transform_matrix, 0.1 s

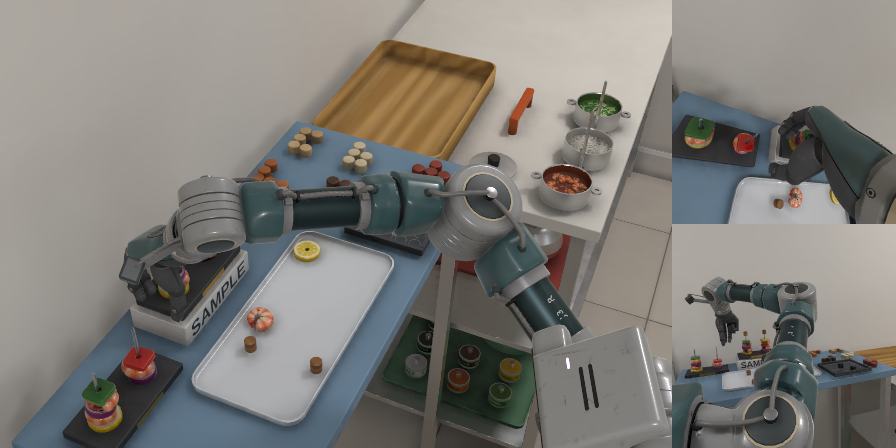R 663 -41 132, 1 0 -100, 99 -15 1, 47, tips 15 16 124, 24 78 126, 7 78 126, -10 40 64, -22 40 57. Base. Camera 27 513 957, 42 -64 -65, -83 -55 0
matrix: 0.148 0.989 0.010 0.663 0.989 -0.148 0.005 -0.041 0.006 0.009 -1.000 0.132; gripper: 0.047; thumb: 0.015 0.016 0.124; index: 0.024 0.078 0.126; middle: 0.007 0.078 0.126; ring: -0.010 0.040 0.064; little: -0.022 0.040 0.057
base: 0.000 0.000 0.000

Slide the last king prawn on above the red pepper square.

matrix: 0.309 0.951 0.010 0.652 0.951 -0.309 0.004 -0.067 0.007 0.008 -1.000 0.127; thumb: 0.015 0.016 0.125; ring: -0.010 0.040 0.066; little: -0.022 0.040 0.059
